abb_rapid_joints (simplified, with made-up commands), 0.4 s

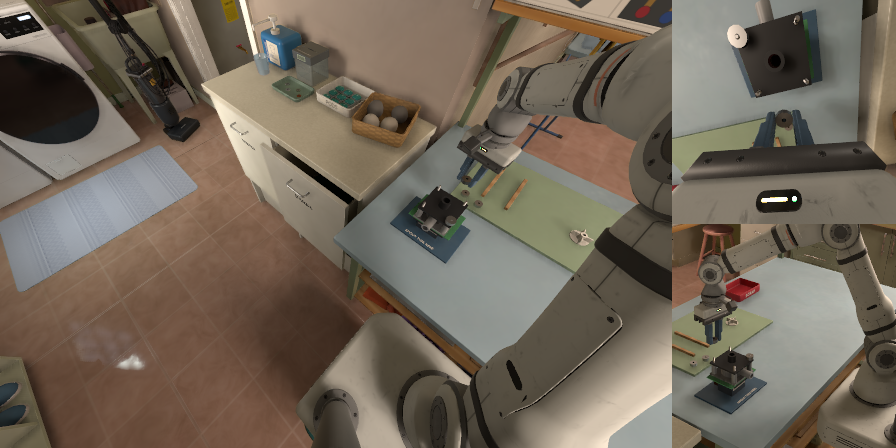R joints -28 21 99 0 60 -143, 517 248 162, 0 0 -100, 15 99 0, 24. Torso joints 489. Base. Camera -26 198 626, 38 37 -85, 69 -72 0
MoveAbsJ [-28.4,21.4,98.7,0.2,60.1,-143.2], v10, fine, tool0;
g_MoveTo 23.8;
Set_torso [489.0];
Set_base [0.0,0.0,0.0];

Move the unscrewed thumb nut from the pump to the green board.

MoveAbsJ [-22.9,24.0,97.2,-0.1,59.2,-103.5], v150, fine, tool0;
g_MoveTo 19.5;
Set_base [0.1,0.0,0.0];
